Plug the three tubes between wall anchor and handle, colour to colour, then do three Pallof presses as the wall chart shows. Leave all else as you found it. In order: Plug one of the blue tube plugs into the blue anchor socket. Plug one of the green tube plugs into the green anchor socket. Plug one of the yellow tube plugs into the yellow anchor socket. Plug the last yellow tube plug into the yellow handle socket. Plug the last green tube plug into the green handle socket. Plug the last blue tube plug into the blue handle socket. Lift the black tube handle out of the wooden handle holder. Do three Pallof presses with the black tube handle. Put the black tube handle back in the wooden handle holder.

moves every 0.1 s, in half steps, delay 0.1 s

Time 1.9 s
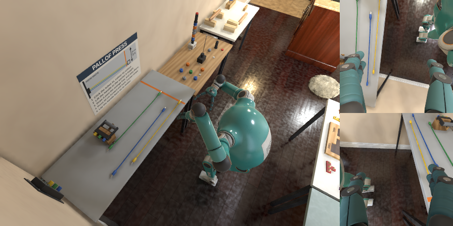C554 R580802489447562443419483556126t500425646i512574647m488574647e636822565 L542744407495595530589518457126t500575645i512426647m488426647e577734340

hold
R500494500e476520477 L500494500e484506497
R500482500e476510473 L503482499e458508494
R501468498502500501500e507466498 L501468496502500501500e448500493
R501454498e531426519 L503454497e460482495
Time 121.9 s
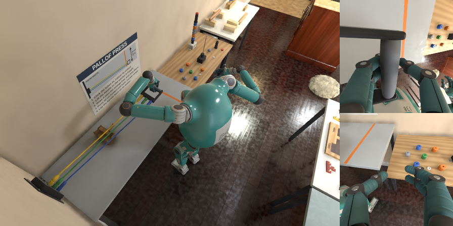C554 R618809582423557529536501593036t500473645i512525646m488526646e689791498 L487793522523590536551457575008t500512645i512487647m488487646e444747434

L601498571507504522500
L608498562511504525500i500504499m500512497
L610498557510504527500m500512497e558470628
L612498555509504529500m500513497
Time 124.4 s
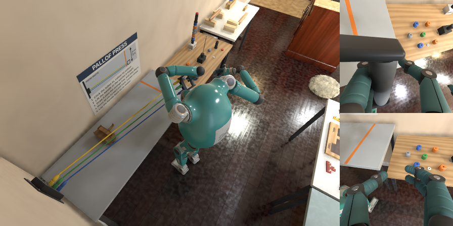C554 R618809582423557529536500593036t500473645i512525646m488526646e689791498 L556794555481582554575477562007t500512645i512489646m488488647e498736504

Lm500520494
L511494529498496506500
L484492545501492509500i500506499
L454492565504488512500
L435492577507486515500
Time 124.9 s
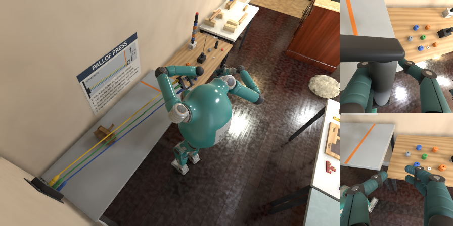C554 R618809582423557529536500593036t500473645i512525646m488526646e689791498 L551794558477580556575478562006t500512645i512490646m488488647e497736503

L428492581509486518500i500506498
L426492580508486520500m500521493
L426490580506486519500
L426490580507486517500i500505499
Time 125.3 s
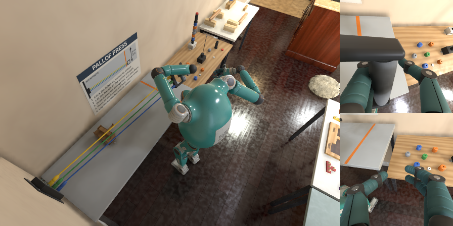C554 R618809582423557529536500593036t500473645i512525646m488526646e689791498 L532793570465572560572480566006t500512645i512490646m488489647e491735501

L423492581509484518500
L423492581508484520500i500504499
L424490580506486519500i500504499
L424490580506486519500
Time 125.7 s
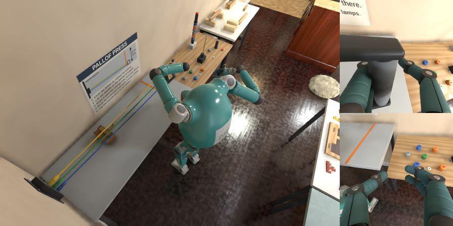C554 R618809582423557529536500593036t500473645i512525646m488526646e689791498 L511792583453563562569482570006t500512645i512490646m488489647e487736499

L426490580506486519500
L426490580506486519500
L427492578506486519500m500520493
L435492573505486516500i500504500
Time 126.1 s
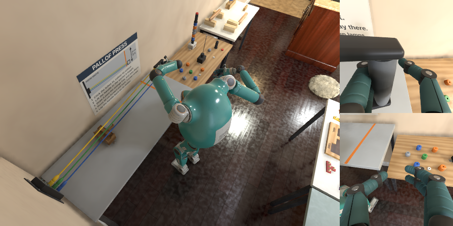C554 R618809582423557529536500593036t500473645i512525646m488526646e689791498 L491791595441552562565485575006t500512645i512489646m488489647e487739500

L450492565504488514500m500519494
L481492549501492511500m500519494
L516498527497496503500
L556498502493500496500
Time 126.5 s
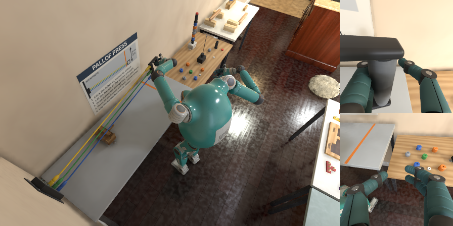C554 R618809582423557529536500593036t500473645i512525646m488526646e689791498 L479790601435545560562487577007t500512645i512488647m488489646e490743502

L584498484491504490500m500519494
L605498473489506488500i500506498
L610498468488506485500
L615498468486506485500
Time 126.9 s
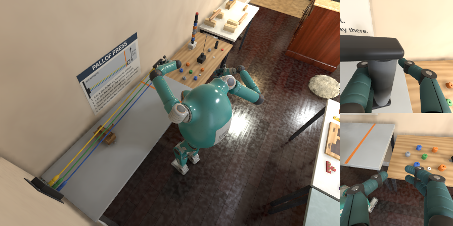C554 R618809582423557529536500593036t500473645i512525646m488526646e689791498 L493791593443553562566485574007t500512645i512488647m488489647e487740500

L614498465486506485500e530480510
L612498464486506487500
L612498464486506487500
L614500465484506486500
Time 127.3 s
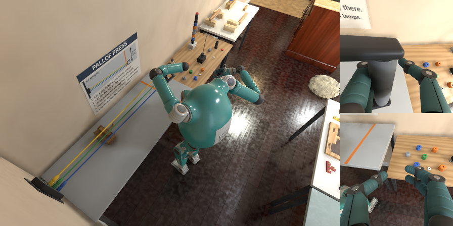C554 R618809582423557529536500593036t500473645i512525646m488526646e689791498 L514792581454564562570482569007t500512645i512489646m488489647e487736499

L612496464484506486500m500518494
L612496464486506487500
L612498464485506488500
L610498464483504488500
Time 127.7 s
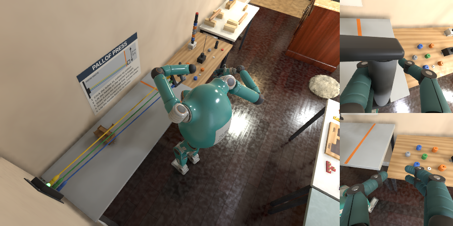C554 R618809582423557529536500593036t500473645i512525646m488526646e689791498 L535793568467573560573480565006t500512645i512489646m488489646e490735500

L607498465483504488500
L594496473484504490500
L580496483487502494500m500518495
L553496499
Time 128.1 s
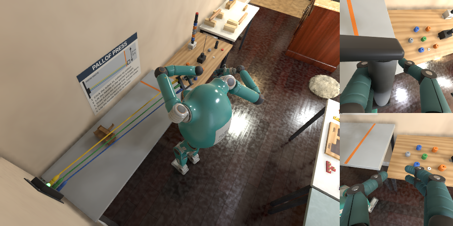C554 R618809582423557529536500593036t500473645i512525646m488526646e689791497 L552794557478581555575478562006t500512645i512489647m488489646e496736503

L531496515494496500500
hold
hold
Li500504499m500519494
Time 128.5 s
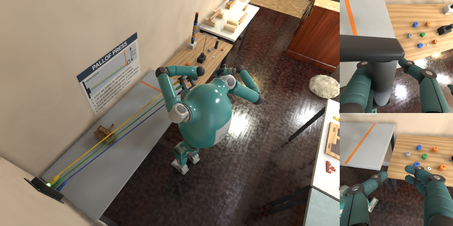C554 R618809582423557529536500593036t500473645i512525646m488526646e689791498 L556794555481582554576477561007t500512645i512489646m488488647e498736504

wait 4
Lm500519493
hold
L512494527496494505500
L487494544501492509500
L457492563504488512500i500505499
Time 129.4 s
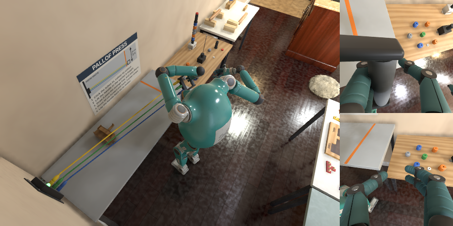C554 R618809582423557529536500593036t500473645i512525646m488526646e689791498 L555794556480582554576478561007t500512645i512488647m488489646e498736504

L436492575506486515500
L428492581507486517500m500518495
L425492582508484520500
L426490580509484518500
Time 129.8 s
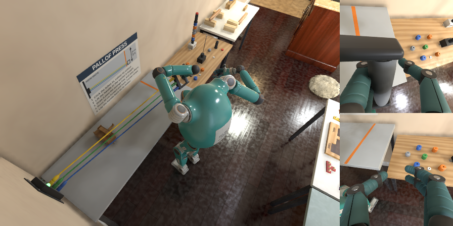C554 R618809582423557529536500593036t500473645i512525646m488526646e689791498 L539794566471576558574479564007t500512645i512488647m488489646e492735501

L426490580509486518500i500506499
L423492581508486520500
L424492580506486519500
L424490580506484519500
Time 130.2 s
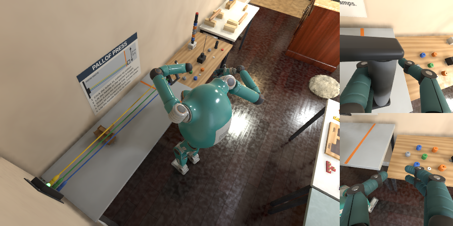C554 R618809582423557529536500593036t500473645i512525646m488526646e689791498 L519793578458567562571481568007t500512645i512488647m488488647e488736499

L424490580506484519500
L426490580506486519500
L426490580506486519500
L427492578506486519500m500520494
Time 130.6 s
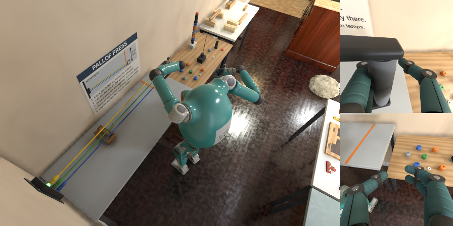C554 R618809582423557529536500593036t500473645i512525646m488526646e689791498 L499792590446557562567484573007t500512645i512488647m488488647e487738499

L434492575505486516500i500507498
L447492567503488516500
L477492549501492511500
L511496529
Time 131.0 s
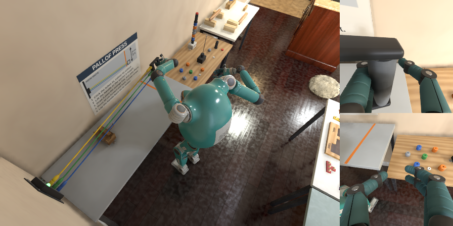C554 R618809582423557529536500593036t500473645i512525646m488526646e689791498 L480790600436547561563487577007t500512645i512488647m488488647e490743501

L551496505494500498500
L584498484491504490500
L602498474487504487500
L610500468488506485500
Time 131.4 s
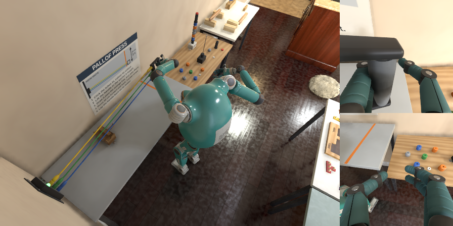C554 R618809582423557529536500593036t500473645i512525646m488526646e689791498 L485791597438549562564486575007t500512645i512489646m488488647e488741500

L613498467486506485500m500520493
L613498467486506485500i500506499
L614498465486506487500e533482514
L614498463486506487500
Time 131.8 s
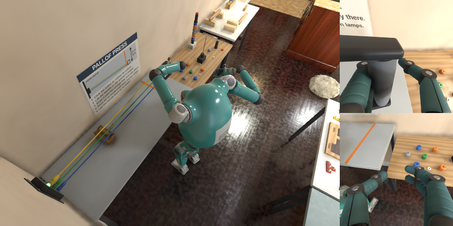C554 R618809582423557529536500593036t500473645i512525646m488526646e689791498 L506792586450560562568483571006t500512645i512489646m488489646e487737499

L614496465486506487500m500519494
L612498464484504486500
L612498462484504486500
L612498462484506486500
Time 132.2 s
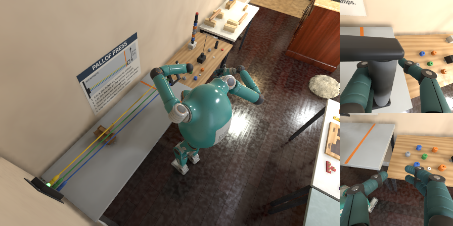C554 R618809582423557529536500593036t500473645i512525646m488526646e689791498 L527793573462570561572481567007t500512645i512489647m488489646e489735500

L610498464483506488500
L607498465482506490500m500519494
L596496472484504490500
L582496482487502494500
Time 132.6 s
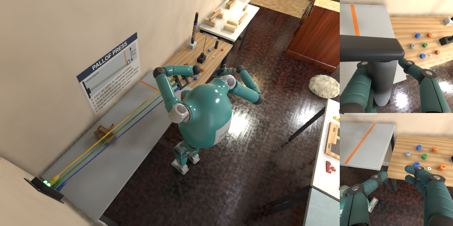C554 R618809582423557529536500593036t500473645i512525646m488526646e689791498 L547794561475578557575479563007t500512645i512489647m488489646e495736503

L555496500491498497500m500518494
L526496517
L489494543500492506500
L457492563504488512500m500518495
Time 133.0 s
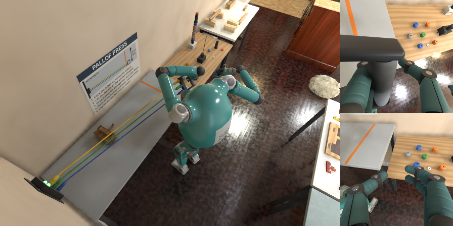C554 R618809582423557529536500593036t500473645i512525646m488526646e689791497 L555794556480582554576478562006t500512645i512489647m488489646e498736504

L436492575507486515500
L428492579507486517500
L426492580506486519500
L425490582509484518500
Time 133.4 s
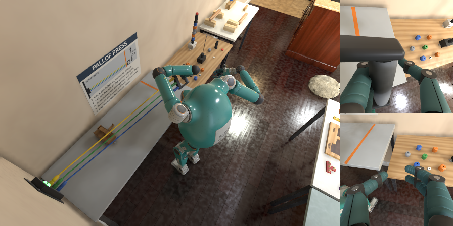C554 R618809582423557529536500593036t500473645i512525646m488526646e689791498 L539794566471576558573479564007t500512645i512489647m488488647e492736501

L425492582509484518500
L424492580506486519500
L424490580506486519500m500519494
L423490581508484520500
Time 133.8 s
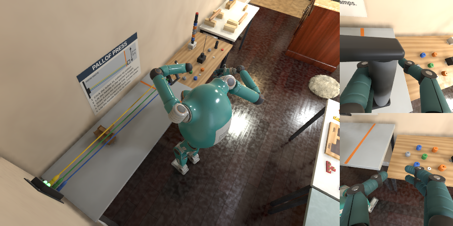C554 R618809582423557529536500593036t500473645i512525646m488526646e689791498 L519793578458567561570481569007t500512645i512489647m488488647e488736499

L426490580506484519500
L426490580506486519500
L424490580506486519500
L427492578506486519500i500505498
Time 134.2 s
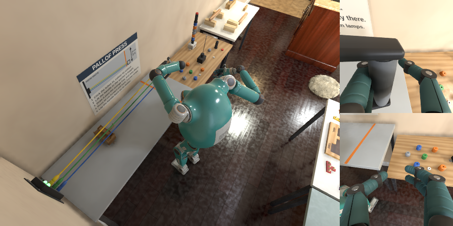C554 R618809582423557529536500593036t500473645i512525646m488526646e689791498 L499792590446557562567484573007t500512645i512489647m488488647e487738499

L434492575504486518500
L447492567503488516500m500519493
L477494549501492511500i500505499
L511496529
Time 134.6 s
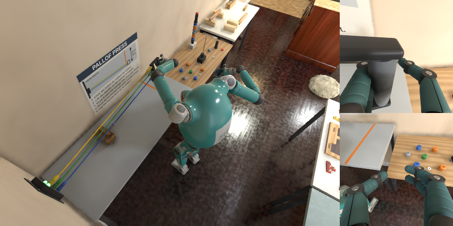C554 R618809582423557529536500593036t500473645i512525646m488526646e689791498 L480790600435546561563487577006t500512645i512489646m488488647e490743501

L551496505495500496500
L584496484491504490500
L602498474487504487500i500505499m500517495
L610500468486504485500
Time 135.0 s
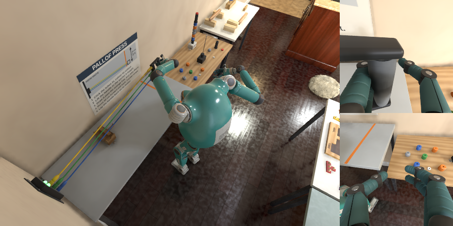C554 R618809582423557529536500593036t500473645i512525646m488526646e689791498 L485791597438549562564486575006t500512645i512489646m488490646e488741500

L613500467486506485500
L615498466486506485500m500517495e528480512
L614498465486506487500
L612498464486506487500m500517495
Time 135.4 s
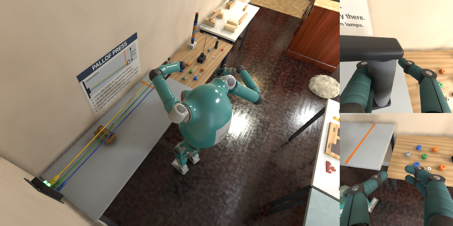C554 R618809582423557529536500593036t500473645i512525646m488526646e689791498 L506792586450560562568483571006t500512645i512489646m488489646e487737499

L612496464486506487500i500505500
L610496464486506487500m500517495
L612498464484506486500
L612498464483504488500
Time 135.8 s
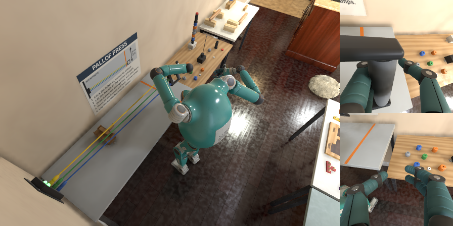C554 R618809582423557529536500593036t500473645i512525646m488526646e689791497 L526793573462570561572481567007t500512645i512488647m488489646e489735500

L612498464483504488500i500506498
L609496466483506488500
L596496472484504490500
L581496481487502494500i500506498
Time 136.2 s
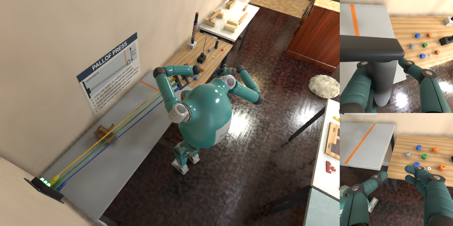C554 R618809582423557529536500593036t500473645i512525646m488526646e689791497 L547794561475578557575478563007t500512645i512488647m488489647e494736503

L556496498
hold
Li500505499
hold
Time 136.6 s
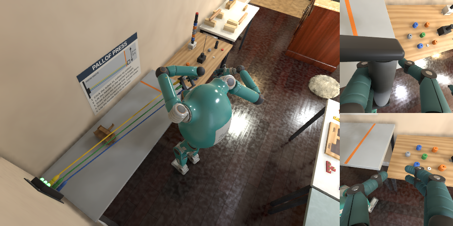C554 R618809582423557529536500593036t500473645i512525646m488526646e689791497 L556794555480581555576478561007t500512645i512489646m488488647e498736504

hold
hold
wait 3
L485504514489492501500t500503500i500502499m500515495
L448514503484488499500
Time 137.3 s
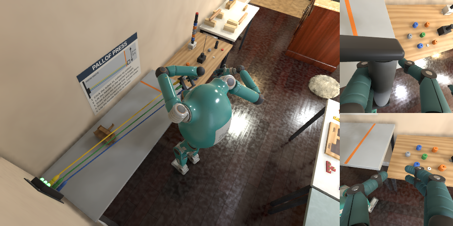C554 R618809582423557529536500593036t500473645i512525646m488526646e689791498 L555794555480581555576477561007t500512645i512489646m488488647e498736504

L423518497482486498500t500502500i500501500m500514496
L418520493479486499500
L415522490479484499500m500514496
L413524489479484499500i500503499
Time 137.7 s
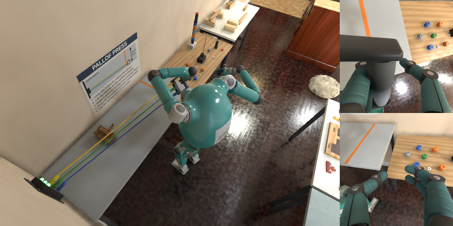C554 R618809582423557529536500593036t500473645i512525646m488526646e689791498 L538799550481587545571481567011t500515645i512486647m488487647e483740497

L412524487479486499500
L414526481480486497500
L414528475480488495500
L415530471480490495500m500513497
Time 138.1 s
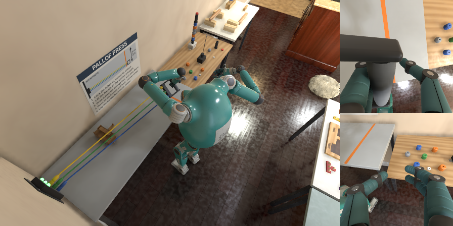C554 R618809582423557529536500593036t500473645i512525646m488526646e689791497 L518805543482592534565486575011t500515645i512486646m488488646e467744485

L415530464483490494500m500512497e453508439
L416532461484490492500m500511497e456508432
L417532459484490492500i500502500m500510497
L416532456484492492500m500509498
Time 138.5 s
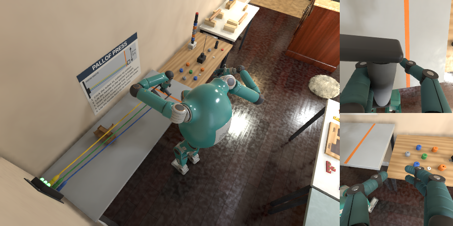C554 R618809582423557529536501593036t500473645i512525646m488526646e689791497 L499813533487596524560488579010t500515645i512487646m488489646e454747468

L417538452484492492500i500501500m500508498
L420542451484492492500m500507499
L428546450486494493500m500505499
L441550450488496492500i500500499m500504499
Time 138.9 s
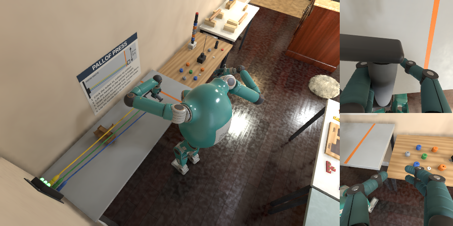C554 R618809582423557529536501593036t500473645i512525646m488526646e689791497 L481821521494599515555490583009t500515645i512488646m488491646e447751451

L452554448488498492500i500499500m500503499
L458556445489500494500m500502499
L460550444491500495500m500500499
L462542445493500496500m500499500e495502452
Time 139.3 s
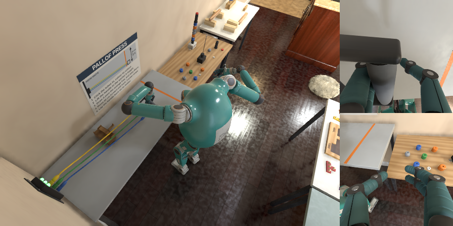C554 R618809583423557529536501593036t500473645i512525646m488526646e689791497 L471833510501600509554492584009t500515645i512487646m488492646e444756438

L463532443m500499500
L463524443m500498500
L463520443496500501500
L464516445m500499500
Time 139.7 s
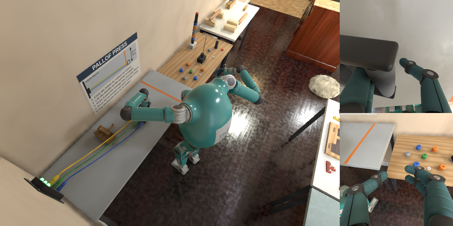C554 R618809583423557529536501593036t500473645i512525646m488526646e689791497 L463840498504600507553492584011t500515645i512486646m488488646e444756427

L470514452
L475510462
L486504478
L494500492
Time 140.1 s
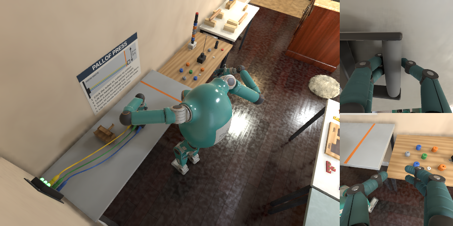C554 R618809583423557529536501593036t500473645i512525646m488526646e689791498 L457844488504600506553493584012t500515645i512486647m488487646e444755418

Lm500500501
hold
hold
hold
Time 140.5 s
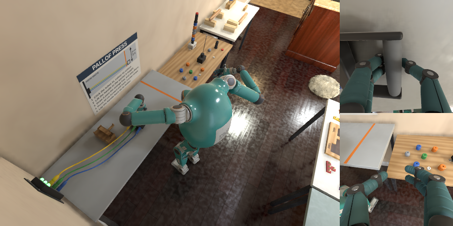C554 R618809583423557529536501593036t500473645i512525646m488526646e689791498 L456844487504600506553493584012t500515645i512485647m488486647e444755417

Lm500500499
hold
hold
Lt500502500i500499499m500497500
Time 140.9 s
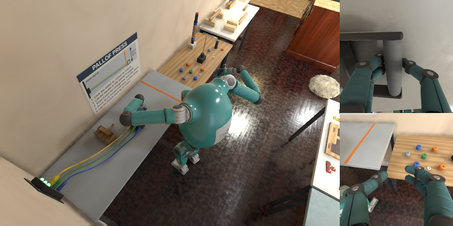C554 R618809583423557529536501593036t500473645i512525646m488526646e689791498 L456844487504600506553493584012t500515645i512485647m488486647e444755417

Lt500511500i500489499m500487500
Lt500517500i500481499m500481500
Li500481499m500485500
Li500486498m500492500
